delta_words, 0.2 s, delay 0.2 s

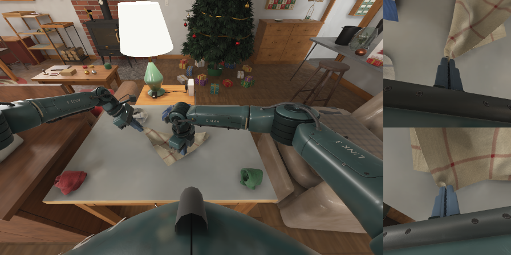R -34 497 351, 1 100 0, 52 -1 85, 2. L -243 476 469, 49 87 5, 11 0 -99, 2. Base. Head 0 45. Camera 1320, 0 71 71, 100 0 0

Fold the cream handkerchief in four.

R right 24 up 49 away 7 ccw 5 open 1 L right 18 up 43 near 10 tipnear 1 cw 2 tipleft 4 open 1 B500500500
